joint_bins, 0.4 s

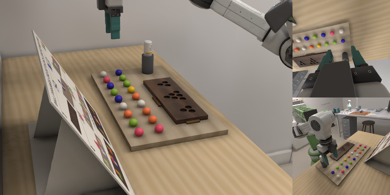R joints 38 113 -80 65 108 -108 20, 937 -98 175, 0 0 -100, 22 -98 0, 62. Torso joints 197. Camera 954 1120 532, -10 -89 -44, -99 10 1

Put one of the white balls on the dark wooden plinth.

128 125 127 129 126 130 128 154 128
